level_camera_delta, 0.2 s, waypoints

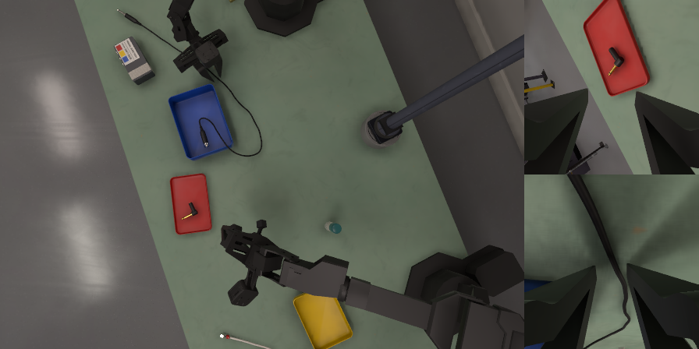R -138 916 359, 32 83 -45, 81 1 59, 21. L -80 777 -66, -63 72 29, 65 69 -32, 32. Camera 932, -1 100 9, 100 1 0

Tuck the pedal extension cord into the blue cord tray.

R502500502500500500481 L499500499500500501500
